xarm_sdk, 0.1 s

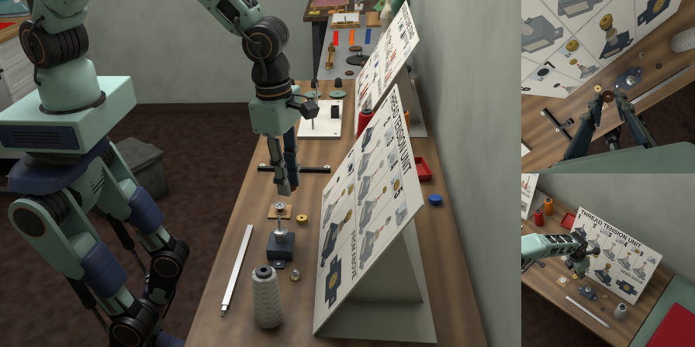R 552 -136 127, 8 -1 -100, -30 -95 -1, 27. Base. Camera 723 -957 654, -23 83 -52, 97 21 -8
arm.set_servo_cartesian([552.0, -136.3, 126.8, -179.3, -4.7, -17.7])
arm.set_gripper_position(164)
base.move(0.0, 0.0, 0.0)

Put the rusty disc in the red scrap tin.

arm.set_servo_cartesian([558.8, -86.8, 126.8, -178.1, -9.9, -10.9])
arm.set_gripper_position(106)
base.move(-0.1, 0.0, 0.0)
